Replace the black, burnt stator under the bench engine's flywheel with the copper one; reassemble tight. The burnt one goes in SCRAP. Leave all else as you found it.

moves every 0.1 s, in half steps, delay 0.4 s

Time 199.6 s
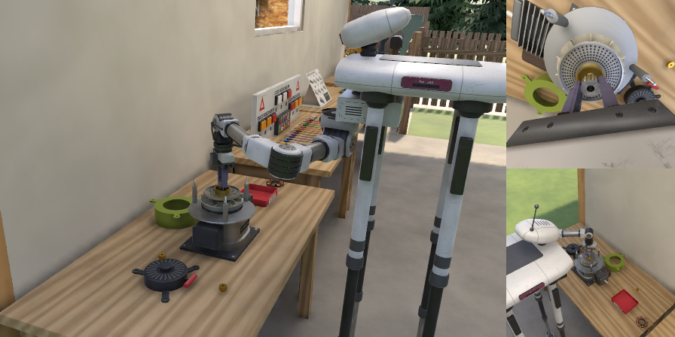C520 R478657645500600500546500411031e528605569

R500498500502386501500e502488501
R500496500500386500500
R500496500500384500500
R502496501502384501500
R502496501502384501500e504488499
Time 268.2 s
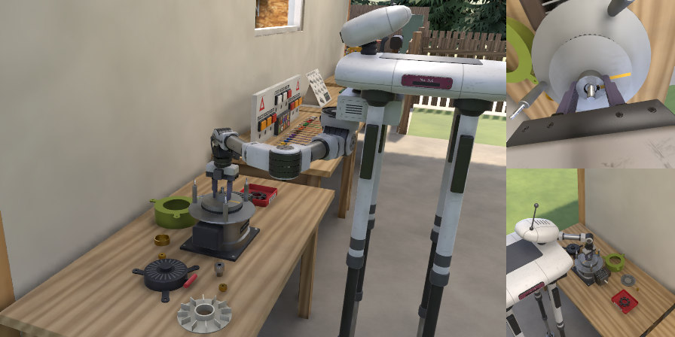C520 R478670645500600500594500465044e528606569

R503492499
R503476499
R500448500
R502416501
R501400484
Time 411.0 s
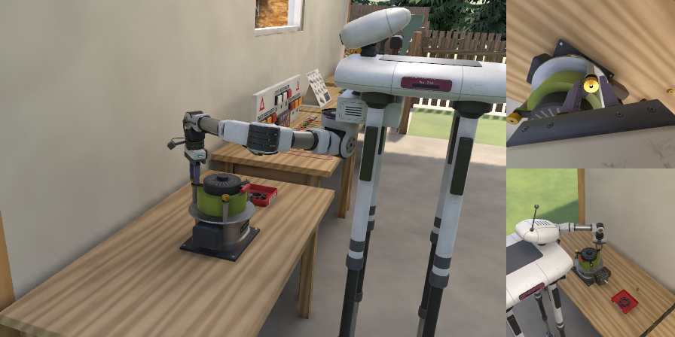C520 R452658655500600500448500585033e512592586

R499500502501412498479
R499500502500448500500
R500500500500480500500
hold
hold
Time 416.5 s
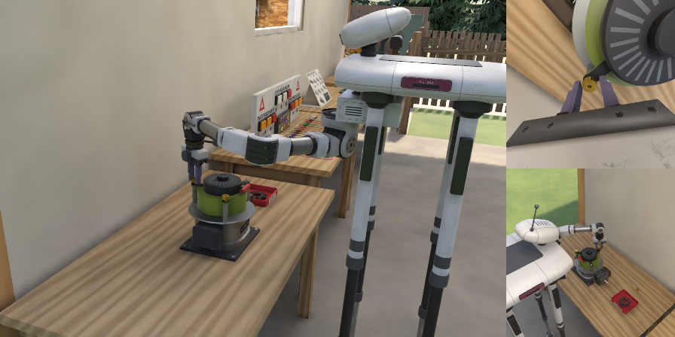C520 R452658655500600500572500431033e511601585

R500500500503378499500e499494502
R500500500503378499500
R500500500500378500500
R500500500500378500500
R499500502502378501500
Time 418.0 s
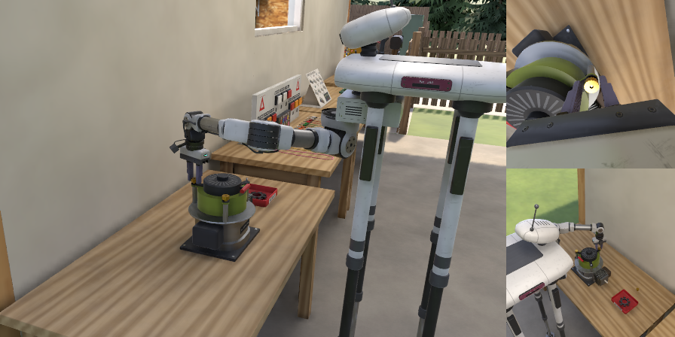C520 R452658655500600500417500555033e512591586

hold
hold
R502500501503500499500
hold
R500500500500500500500
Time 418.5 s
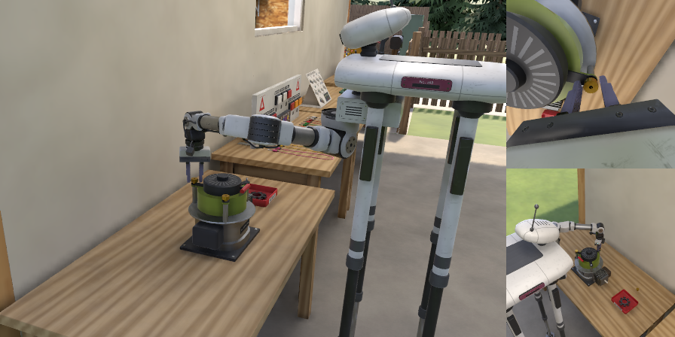C520 R452658655500600499401500484031e512587587

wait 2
R500500500500534500500
R500500500500572500500
R502500501498598499500
R502500501497612501500
R502500501497620501500
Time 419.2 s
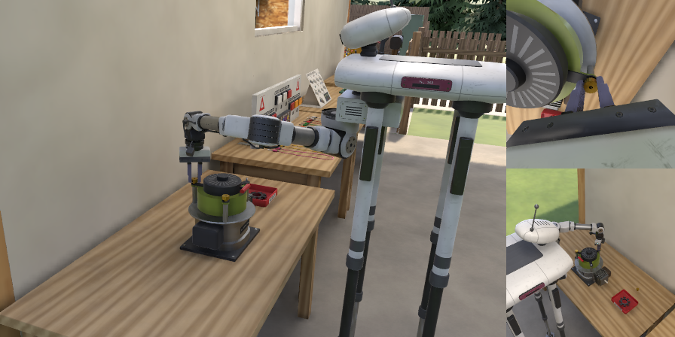C520 R452658655500600500401500484023e512587587

R502500501498622499500
R503500499498622499500
R503500499498622499500
R504500499497622501500
R505500497497622501500
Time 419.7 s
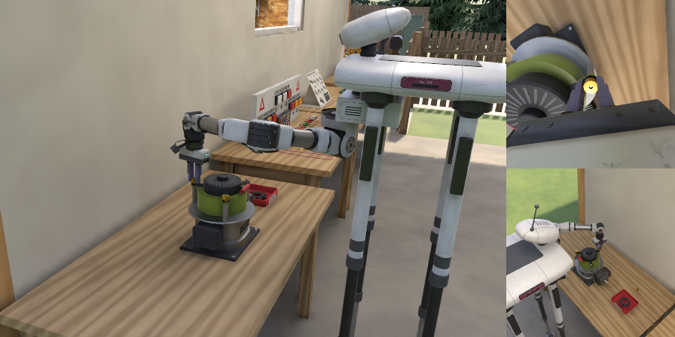C520 R451658655500600500424500565023e512591586

R503500497498622499500
R503500497498622499500
R504500495497622501500
R504500495497622501500
R502500494497620501500
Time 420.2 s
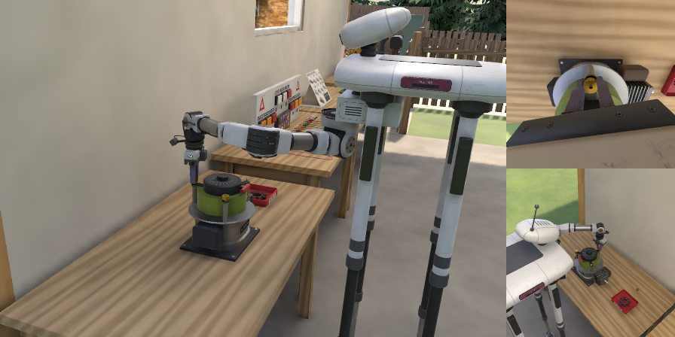C520 R451658655500600501525500597023e511595585

R502500494496620501500
R502500494497622503500e498516499
R500500494497622503500
R500500494497622503500
R500500494497620503500
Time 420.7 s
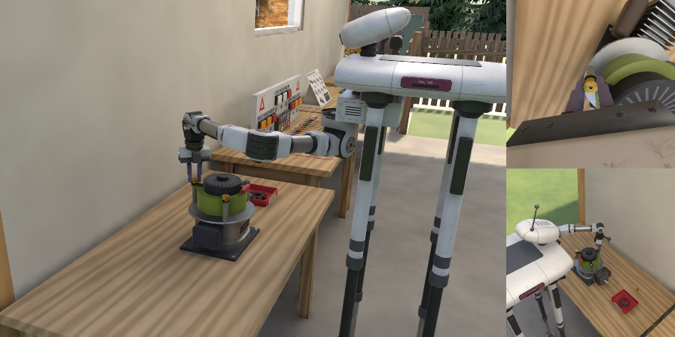C520 R452658656501600501598499521023e511599585

R498500493497620503500
R497500495497622501500
R497500495497622501500
R497500495499618504500
R497500495499606504500
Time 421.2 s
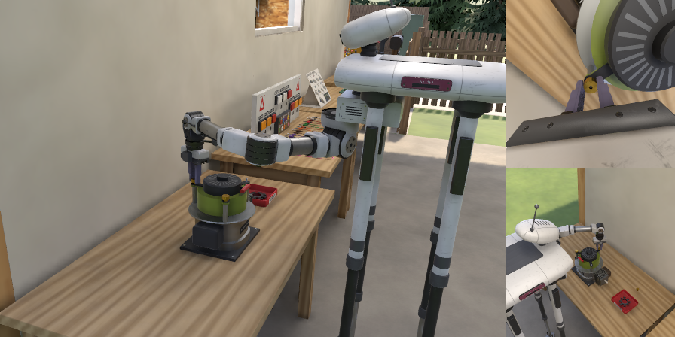C520 R452658656501600501562500422023e510602585

R497498497499588502510
R497498497499552502500
hold
R499498497499502502500
hold
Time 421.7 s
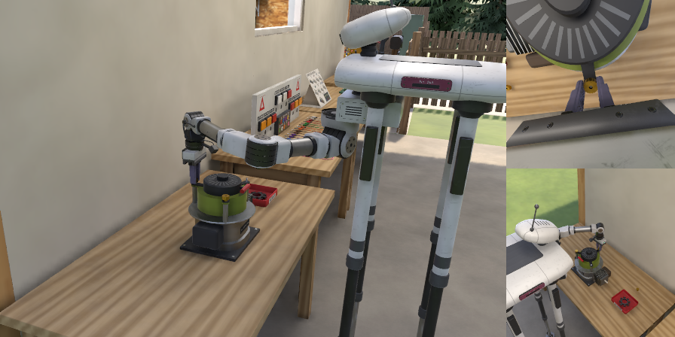C520 R452658655501600501462501408023e510603585

hold
R500500500500494500500
R500500500500468500500
R500500500500436500500
R500500500500410500500
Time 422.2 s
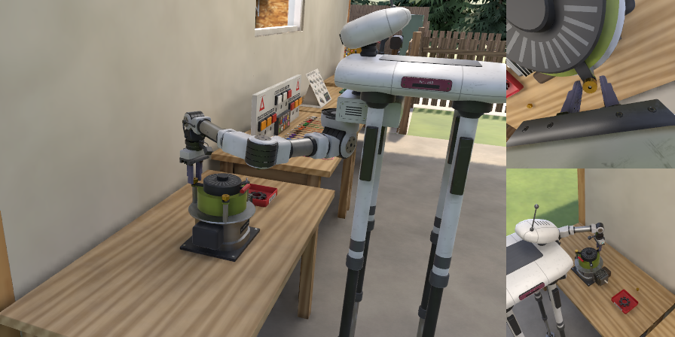C520 R452658655500600500442500419033e511603584

R500502500500394500500e500500500
R500502500500386500500
R500500500503386499500
R500498500502386501500
R500500500500386500500
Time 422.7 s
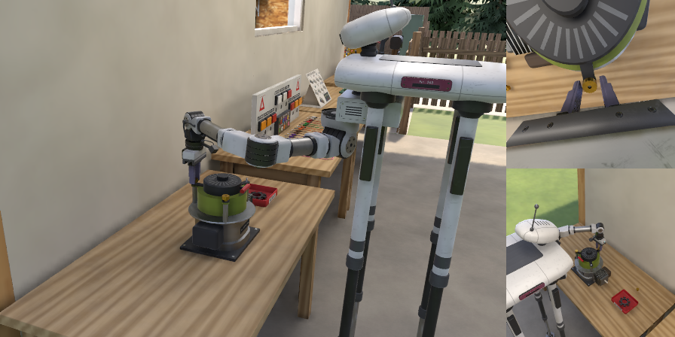C520 R452658655500600500479500402033e511602585

R500500500500386500500
R500500500502384501500
R500500500502384501500
R500500500503386499500e500500500
R500500500503386499500
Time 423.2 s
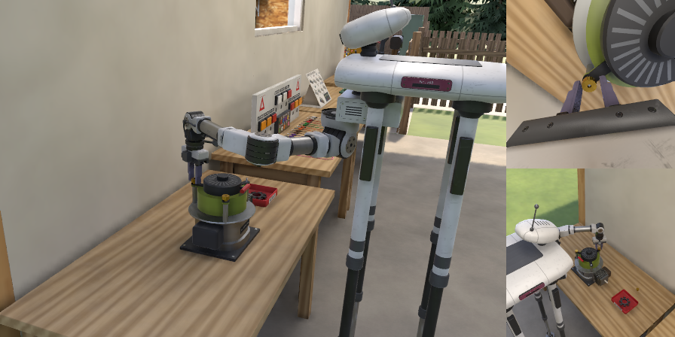C520 R452658655500600500573500432033e511601585

R500500500500386500500
R500500500500386500500
R500500500502386501500
R500500500502384501500
R500500500500388500500
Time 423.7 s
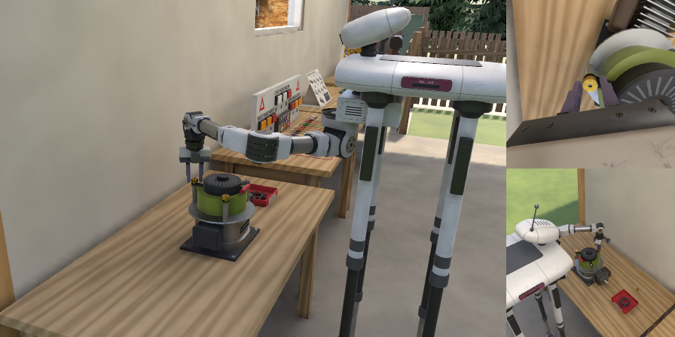C520 R452658655500600500596500529033e511599585

R500500500500400500500
R500500500502418501479
R500500500502450501500
R500500500
hold
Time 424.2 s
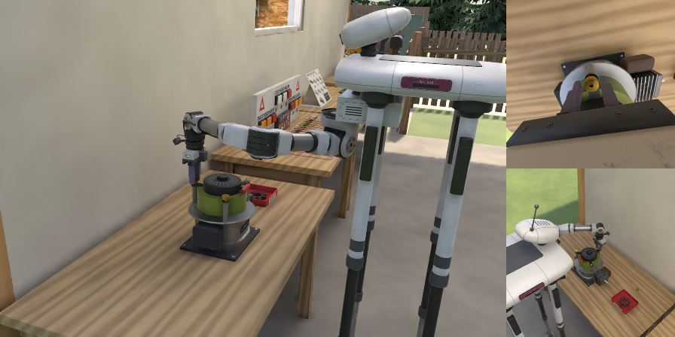C520 R452658655500600500523500597033e511595585

hold
hold
R501500498498506499500
R501500498498532499500
R501500498498564499500
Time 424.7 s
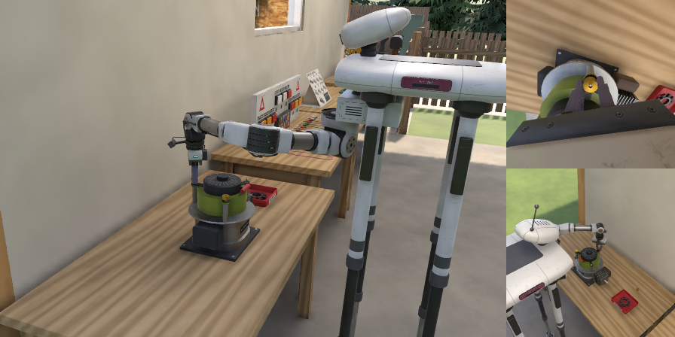C520 R452658655500600500484499599023e511594585

R501500496498590499500e499518497
R501500496498606499500
R501500496497612501500
R501500498497614501500
R501500498497614501500
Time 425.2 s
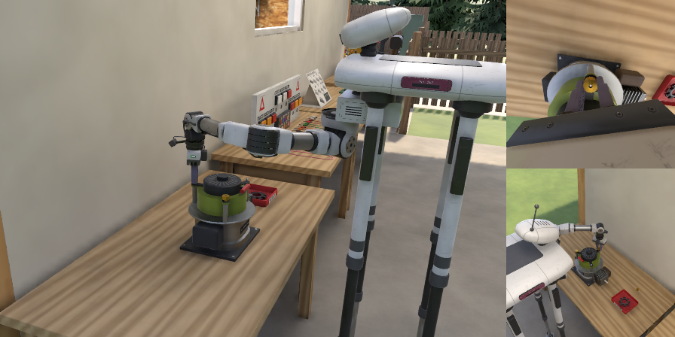C520 R452658655500600501507499600023e511595585

R501500498497614501500
R501500496497616501500
R501500496497616503500
R501500496497614503500
R501500498497614503500
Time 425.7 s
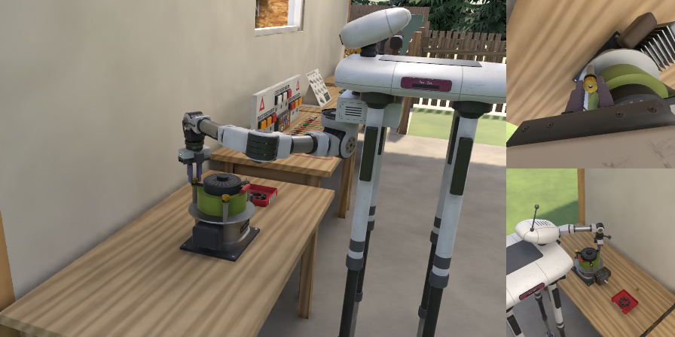C520 R452658655500600501587499548023e511599585

R501500498497614501500
R501500496497614501500
R501500496497614501500
R501500496497614501500
R501500496497604501500
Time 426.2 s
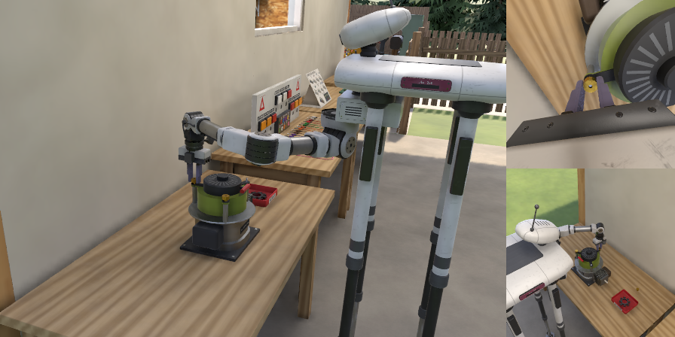C520 R452659655500600501586500449023e511601585

R501500496497590501500
R501500496497570501500
R501500496500552500500
R501500496500532500500
hold
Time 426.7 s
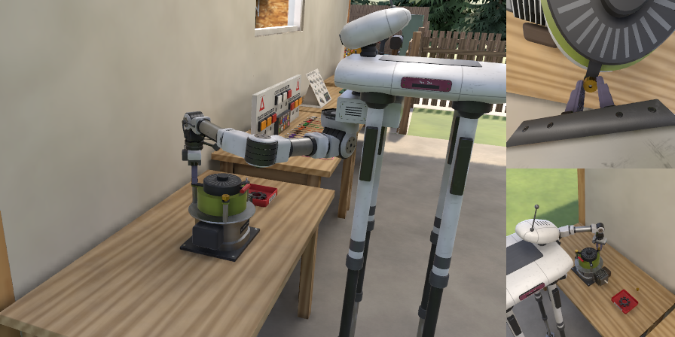C520 R452659655500600500504500400023e510603585

hold
R499500496498502499511
hold
hold
hold
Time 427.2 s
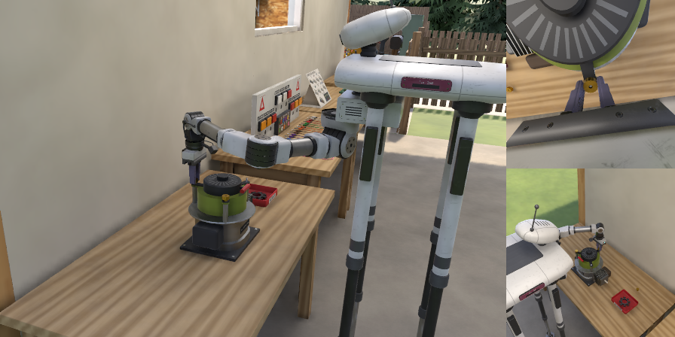C520 R452659655500600501467501406024e511603585

hold
hold
R501496503
R501480503
R502458501
R501428503
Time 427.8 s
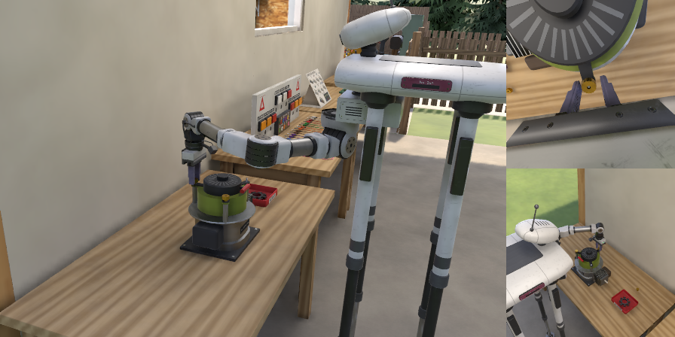C520 R452659654500600500466500406035e511603585

R503410511500496500505
R509428551500478500500
R517464592500460500500
R522502621500446500500
R523526629500442500500e452504577
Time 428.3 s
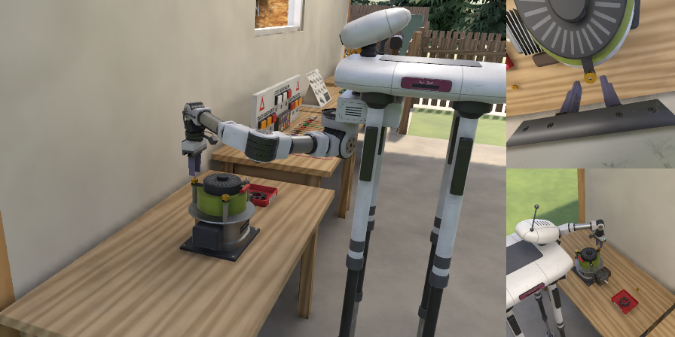C520 R452647655500600500467500406035e511599585

R525542630503440499500
R524550628503442499500
R523556625502442501500
R523560625502444501500
R521564623502444501500
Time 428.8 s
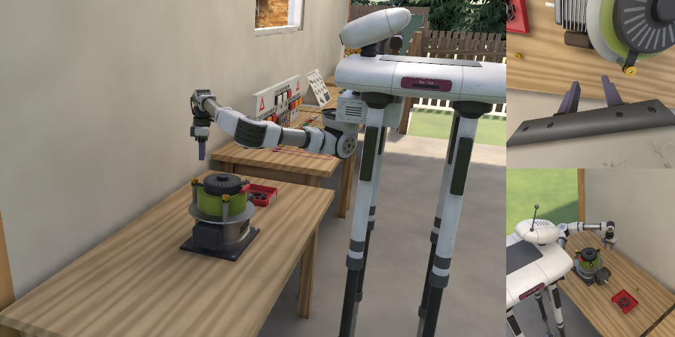C520 R457644682500600499507499400040e502592600

R520568620502446501500
R519572616503446499500
R520576614503448499500
R521582612502448501500
R519586609500450500500
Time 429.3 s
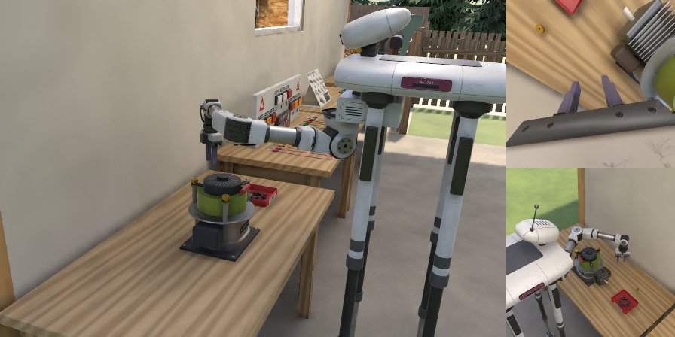C520 R464659715500600500556500417040e492597625

R517592602500454500500
R514598593502458501500
R511598575502466501500
R506590552502474501500
R503566530502486501500
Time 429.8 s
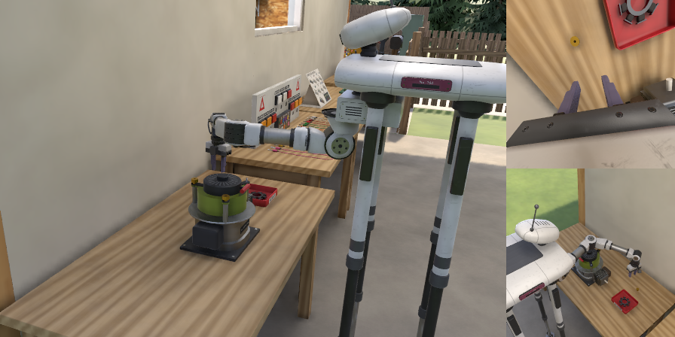C520 R470681744501600499587499451040e490607653

R500540513502494501500
R499520502
R498510499
R498504499
hold
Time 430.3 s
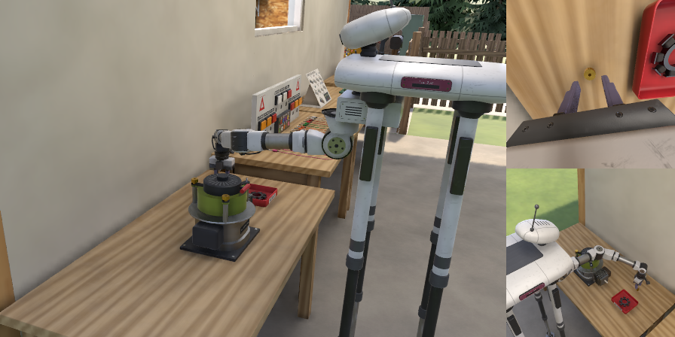C520 R472703759500600500596499473040e496621673

R500500500
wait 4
R499512502
R499524502
R499532502
R500534500
R500528500
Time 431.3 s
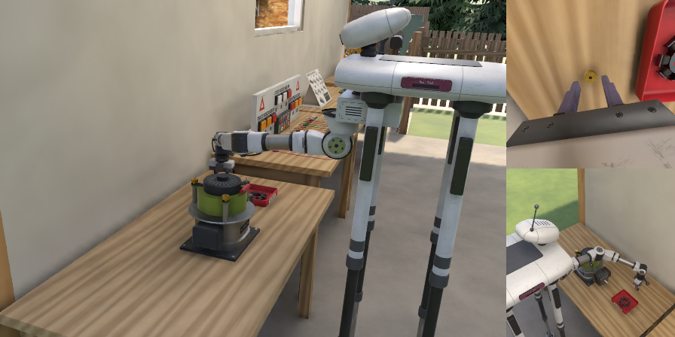C520 R472705759500600500596500473040e496622674

R500520500
hold
hold
R500500500500500500472
hold
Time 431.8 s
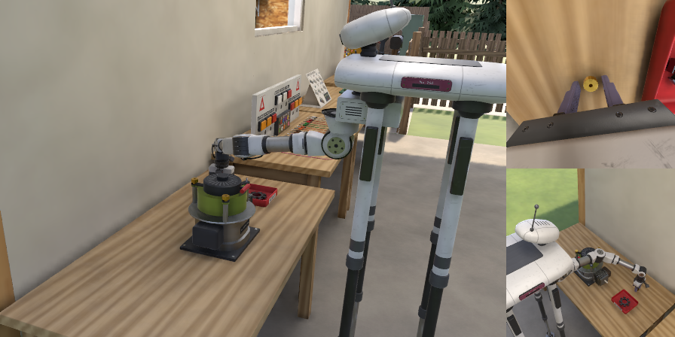C520 R472712759500600500596500473040e497626675

hold
hold
hold
hold
hold
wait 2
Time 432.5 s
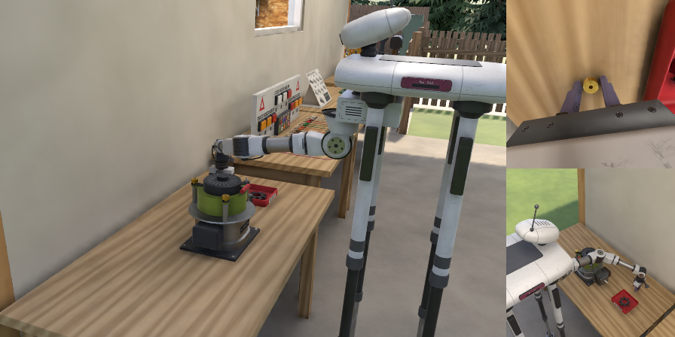C520 R472713759500600500596500473028e498627676

hold
R500480500
R500454500
R502418494500496500500
R505392485500486500500
R510378461500466500500e475438441
R520382439498444499500
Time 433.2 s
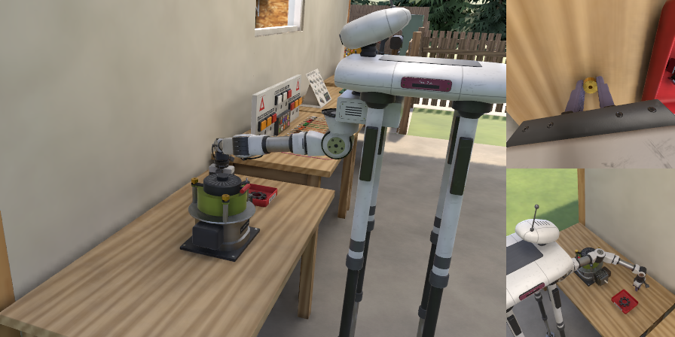C520 R472711759500600500596500473023e497626675

R526392418499424497500
R531404405499410497500
R533414393501400498500
R534422389501394498500
R536430383499388497500
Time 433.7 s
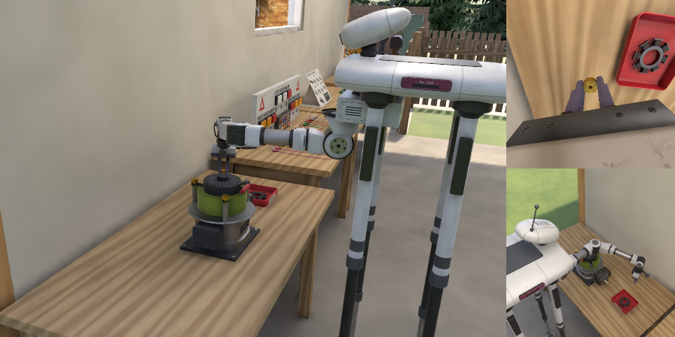C520 R475682750499600500600501503023e492612663

R536436381499384497500
R537440378499382497500
R538446376501382498500e544452378
R539452374501380498500e556452379
R539456374501378498500
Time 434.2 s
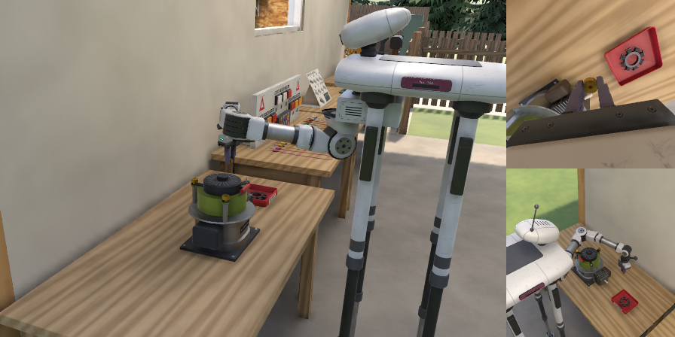C520 R483661722499600500556500583023e491596634

R541462374499378497500e575472384
R540470376499380497500e581490385
R536484381501384498500e593484395
R530496394501396498500e595476413
R520512431501430498500e563490447
